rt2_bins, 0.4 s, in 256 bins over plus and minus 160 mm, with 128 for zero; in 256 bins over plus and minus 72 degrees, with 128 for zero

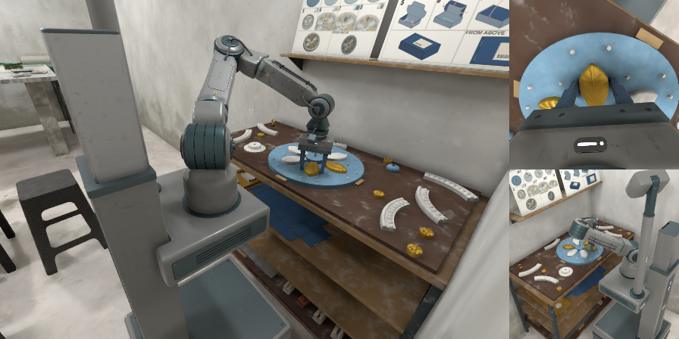R 444 -44 44, 0 0 -100, -53 85 0, 62. Base. Camera -199 -502 458, 55 68 -49, 78 -62 2

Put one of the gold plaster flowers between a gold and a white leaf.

0 126 125 140 128 128 129 111 128 128 128
